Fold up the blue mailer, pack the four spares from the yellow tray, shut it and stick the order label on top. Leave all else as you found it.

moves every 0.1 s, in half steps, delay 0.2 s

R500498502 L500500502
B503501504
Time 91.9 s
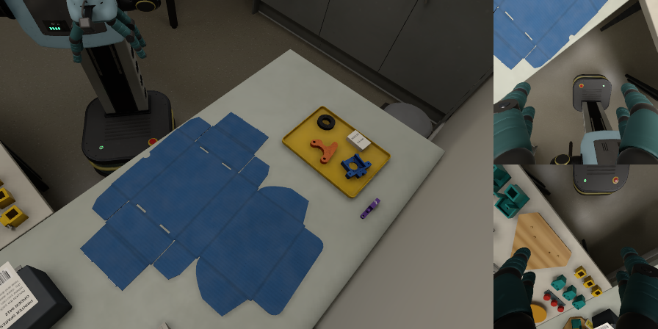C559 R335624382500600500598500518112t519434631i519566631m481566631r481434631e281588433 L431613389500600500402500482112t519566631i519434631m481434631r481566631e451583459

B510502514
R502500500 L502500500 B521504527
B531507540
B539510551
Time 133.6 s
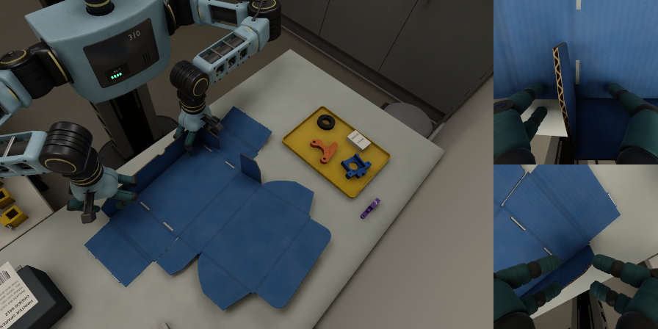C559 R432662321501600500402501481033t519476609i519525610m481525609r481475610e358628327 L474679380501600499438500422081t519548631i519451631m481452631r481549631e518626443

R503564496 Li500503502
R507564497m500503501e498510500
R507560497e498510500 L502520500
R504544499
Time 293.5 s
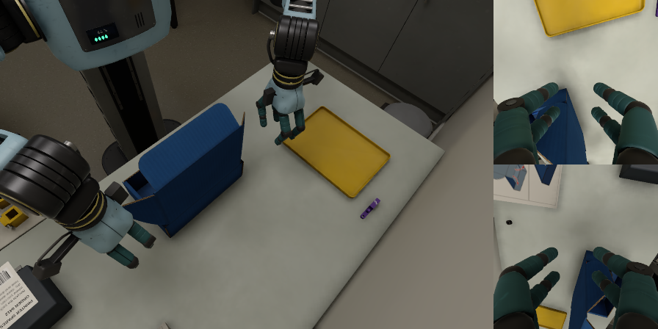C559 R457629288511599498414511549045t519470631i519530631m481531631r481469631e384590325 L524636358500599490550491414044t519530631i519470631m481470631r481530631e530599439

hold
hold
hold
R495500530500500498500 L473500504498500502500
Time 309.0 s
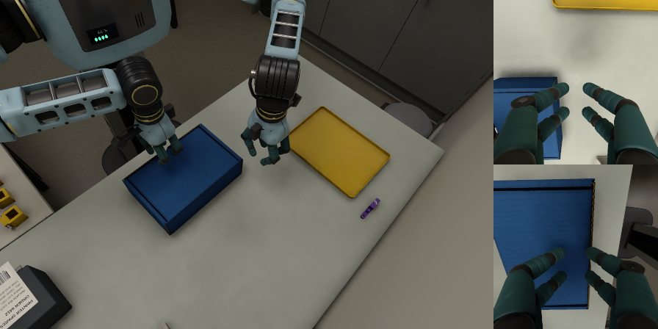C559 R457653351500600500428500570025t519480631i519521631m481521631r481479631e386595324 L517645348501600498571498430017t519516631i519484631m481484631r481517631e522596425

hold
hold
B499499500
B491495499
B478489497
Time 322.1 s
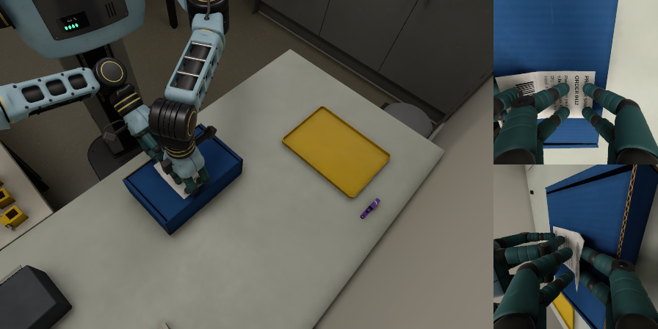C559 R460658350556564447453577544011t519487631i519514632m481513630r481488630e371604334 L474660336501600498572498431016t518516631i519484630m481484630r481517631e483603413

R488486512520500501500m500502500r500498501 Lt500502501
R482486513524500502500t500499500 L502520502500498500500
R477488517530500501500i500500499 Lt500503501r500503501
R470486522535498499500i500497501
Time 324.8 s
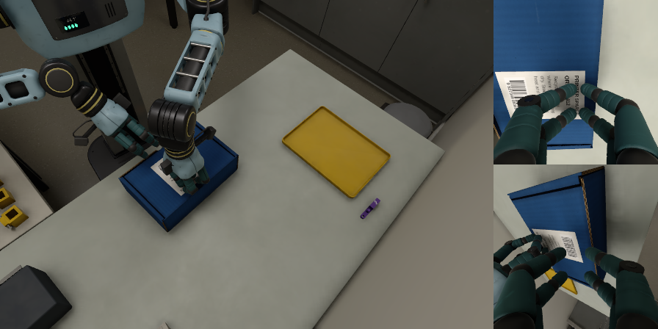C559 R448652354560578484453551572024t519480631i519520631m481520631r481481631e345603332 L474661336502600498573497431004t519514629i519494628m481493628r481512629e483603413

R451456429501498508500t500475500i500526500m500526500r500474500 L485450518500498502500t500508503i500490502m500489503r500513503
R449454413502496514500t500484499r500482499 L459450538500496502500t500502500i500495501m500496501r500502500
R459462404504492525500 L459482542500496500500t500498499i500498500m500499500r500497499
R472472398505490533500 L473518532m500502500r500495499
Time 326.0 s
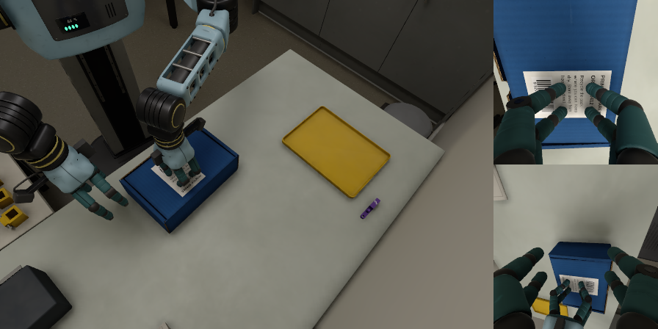C559 R435642316528596496431523569081t519452631i519549631m481549631r481451631e345595332 L468660341502600498574498433024t518520631i519480631m481481631r481521631e488603416

L473484528
L483520520
L494542509
L499550504
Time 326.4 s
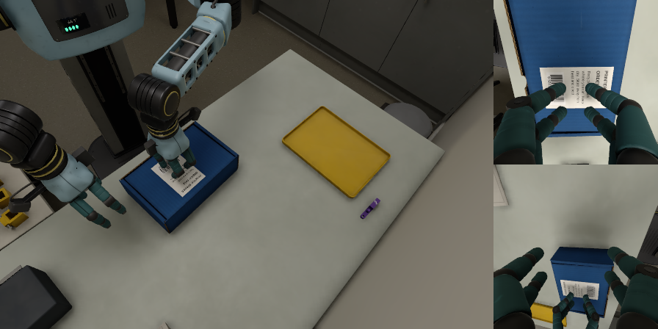C559 R434642313525597496430520568081t519452631i519549631m481549631r481451631e346594332 L465654344502600498574498433024t518520631i519480631m481480631r481520631e490600417

R500500502 L500540502
hold
L499492504
L499462506
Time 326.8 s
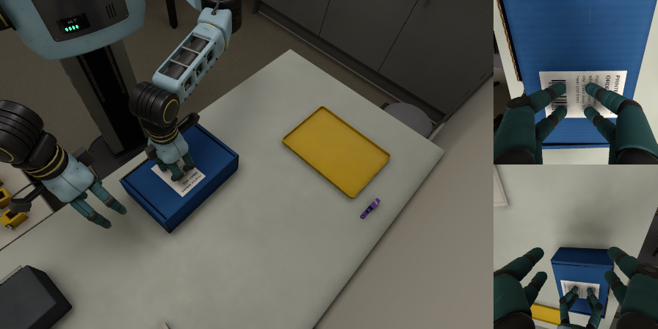C559 R435642313525597496430521568081t519452631i519549631m481549631r481451631e346594332 L464660345501600499574498433024t518520631i519480631m481480631r481520631e490603417

L488450514
L473454528
L471486530
L480520521
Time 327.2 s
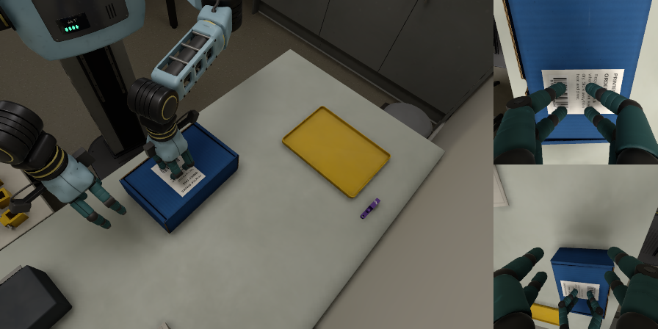C559 R435642313525597496430520568081t519452631i519549631m481549631r481451631e346594332 L464657345501600499574498433024t518520631i519480631m481480631r481520631e490601418

L492542509
L499548504
L502538502
L499522504
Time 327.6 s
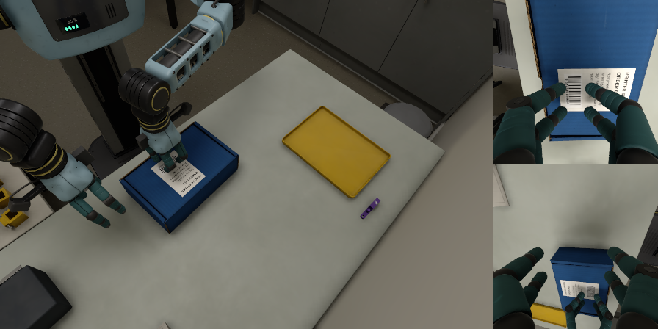C559 R434642313525597496430521568081t519452631i519549631m481549631r481451631e346594332 L460658348501600499574498433024t518520631i519480631m481480631r481520631e491601419

L499492504
L499462504
L500454502
L499462504
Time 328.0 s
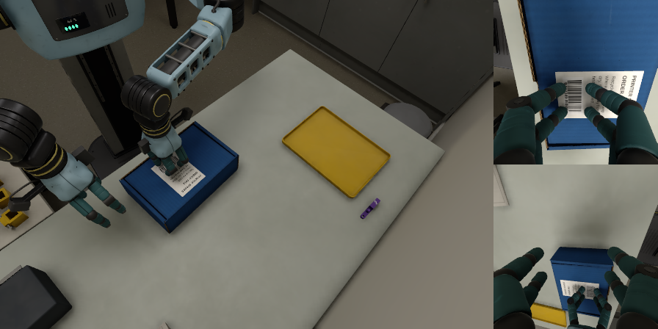C559 R434642313525597496430521568081t519452631i519549631m481549631r481451631e346594332 L460661348502600499574498433024t518520631i519480631m481481631r481520631e491602419

hold
L499492504
hold
hold
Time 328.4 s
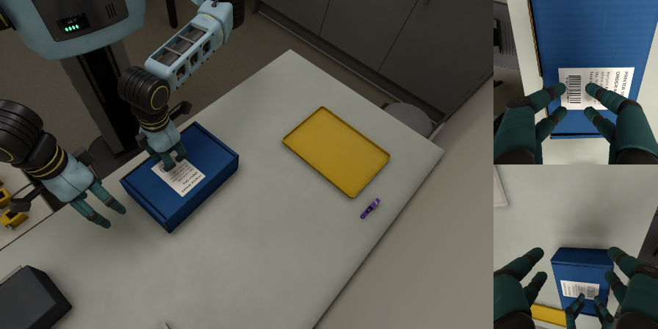C559 R434642313525597496430521568081t519452631i519549631m481549631r481451631e346594332 L460655348501600499574498433024t518520631i519480631m481480631r481520631e492600419

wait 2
R499498504
R497496506
R497496508
hold
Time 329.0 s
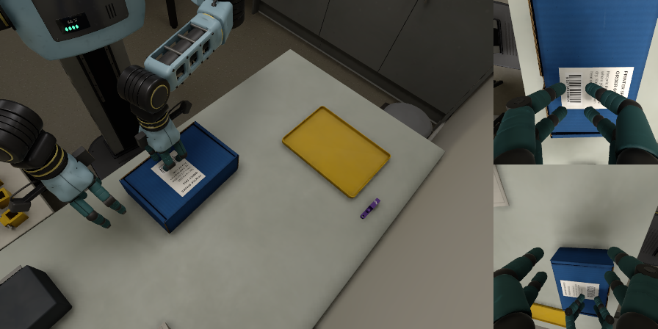C559 R434642313525597496430521568081t519452631i519549631m481549631r481451631e346594332 L460655348501600499574498433024t518520631i519480631m481480631r481520631e491600419

hold
hold
hold
L519472521496500499500t500512500i500489500m500488500r500512500
L540448541492500499500t500524500i500477500m500476500r500524500
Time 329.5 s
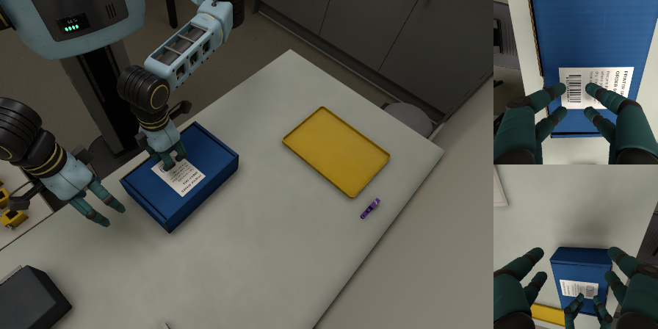C559 R434642314525597496430521568081t519452631i519549631m481549631r481451631e346594332 L460655348501600499574498433024t518520631i519480631m481480631r481520631e491600419

L567442565488500498500t500527500i500473500m500473500r500527500
L584456584486498498500
L596470594484498497500m500489499
L600476599484498497500
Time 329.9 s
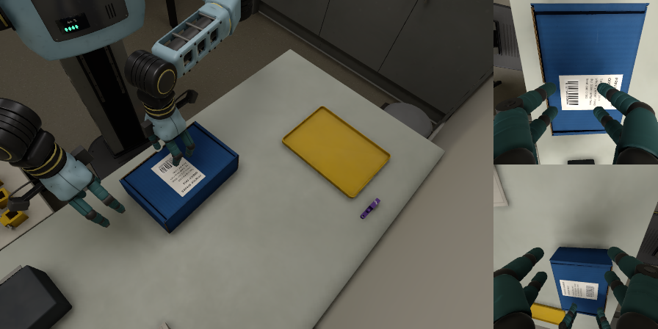C559 R434642314525597496430521568081t519452631i519549631m481549631r481451631e346594332 L465649353502600495574495433061t518540632i519463631m481462632r481537632e498597425

L601478601485500495500
L601480603485500495500
L601480603483500495500r500501500
L596482596484498497500
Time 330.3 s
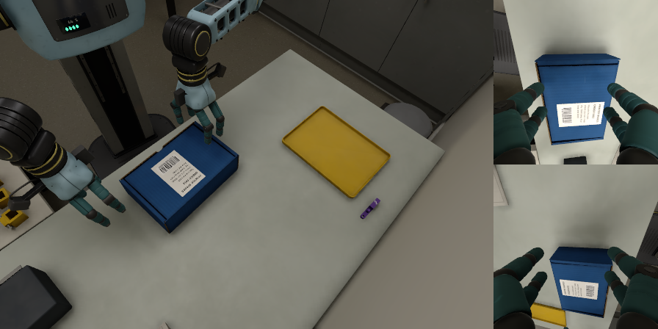C559 R434642314525597496430521568081t519452631i519549631m481549631r481451631e346594332 L481645367504599486574488434081t518548631i519452631m481452631r481548631e511597445

L570488572488498498500
L540494543
hold
hold
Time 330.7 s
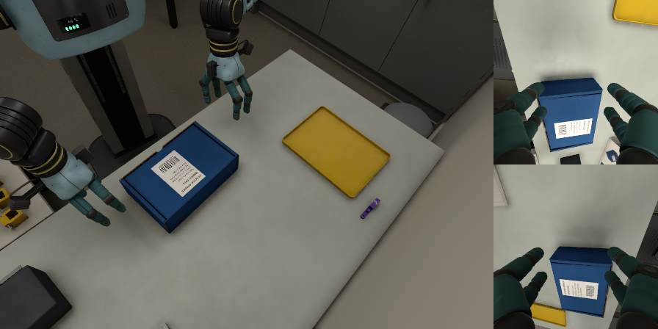C559 R434641314525597496430521568081t519452631i519549631m481549631r481451631e346594332 L496642382505597476575480436081t518549631i519452631m481452631r481548631e516598467

hold
hold
hold
hold
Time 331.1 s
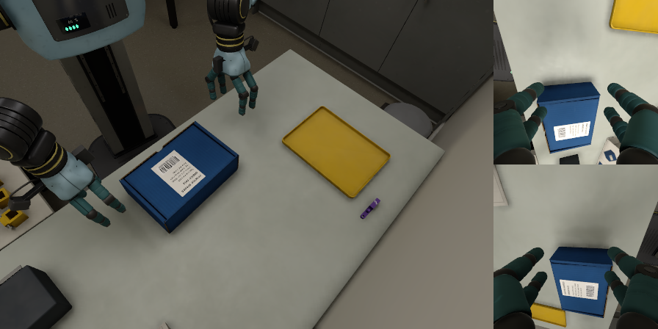C559 R434642314525597496430521568081t519452631i519549631m481549631r481451631e346594332 L498642384506597476575480437081t518549631i519452631m481452631r481548631e516598470

hold
hold
hold
hold
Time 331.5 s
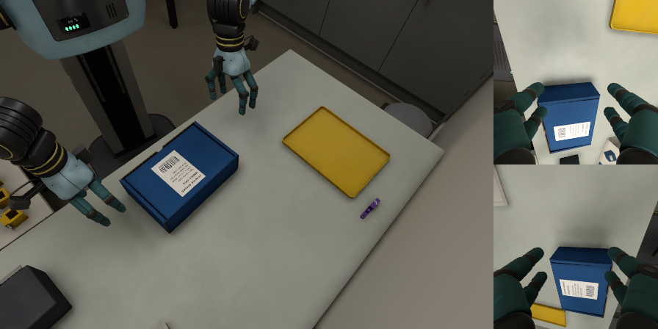C559 R434642314525597496430521568081t519452631i519549631m481549631r481451631e346594332 L498642384506597476575480437081t518549631i519452631m481452631r481548631e516598470

hold
hold
hold
hold
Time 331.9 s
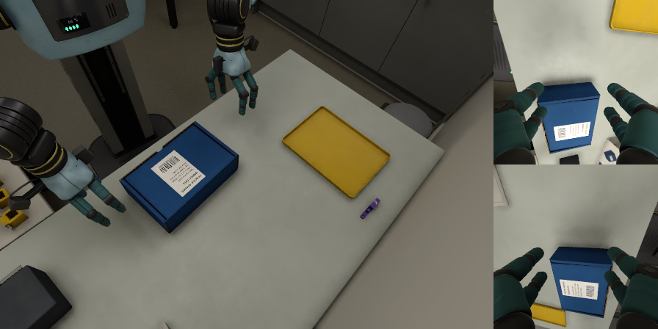C559 R434642314525597496430521568081t519452631i519549631m481549631r481451631e346594332 L498642384506597476575480437081t518549631i519452631m481452631r481548631e516598470

done
